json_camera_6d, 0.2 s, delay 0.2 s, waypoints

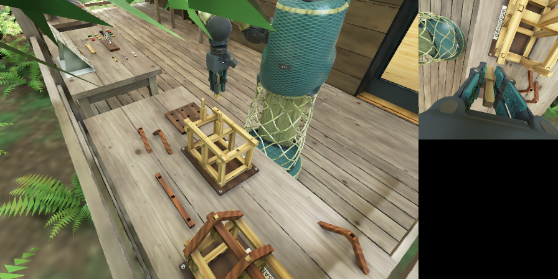R 35 -221 929, 0 72 69, -82 40 -41, 19. Base. Camera 743, 0 -72 -69
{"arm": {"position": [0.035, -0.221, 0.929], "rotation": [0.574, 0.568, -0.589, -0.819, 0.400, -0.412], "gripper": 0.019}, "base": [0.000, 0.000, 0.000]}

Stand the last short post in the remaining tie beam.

{"arm": {"position": [0.065, -0.173, 0.850], "rotation": [0.587, 0.557, -0.588, -0.810, 0.404, -0.425], "gripper": 0.010}, "base": [0.000, 0.000, 0.000]}
